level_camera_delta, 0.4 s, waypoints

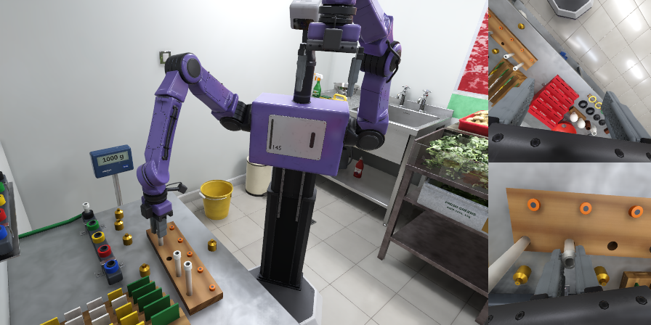R -245 622 734, 0 100 0, 75 0 -67, 19. L 176 123 623, 0 100 0, 96 0 -28, 94. Base. Camera 704, 2 44 90, 100 -4 0

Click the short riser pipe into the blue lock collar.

R482443481500497500481 L500500500 B500500500
